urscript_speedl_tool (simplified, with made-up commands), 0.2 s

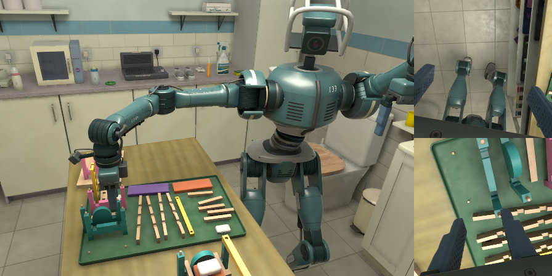R -242 533 657, 0 100 1, -24 -1 97, 42. L 482 286 641, 0 100 0, -100 0 -9, 110. Base. Camera 691, 2 45 89, 100 -4 0

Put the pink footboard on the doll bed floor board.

right: speedl(in_tool([0.000, 0.000, 0.000, 0.00, 0.00, 0.00]), a=5)
right: rq_move(158)
left: speedl(in_tool([0.000, 0.000, 0.000, 0.00, 0.00, 0.00]), a=5)
left: rq_move(0)
set_base([-0.149, -0.042, 0.02])
